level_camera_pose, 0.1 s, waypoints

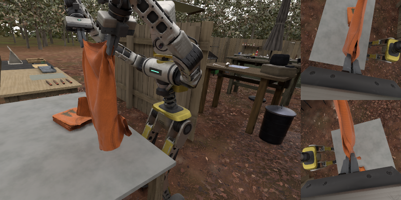R -310 46 810, 30 88 -37, -78 0 -63, 3. L -135 50 596, -30 88 37, 77 0 63, 3. Base. Camera 1347, 2 35 94, 100 -6 0
R423511453530588463422500437003 L466512399470588537577500563003 B500500500

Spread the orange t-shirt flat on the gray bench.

R423511453530588464423500436000 L466512399470588536578500563000
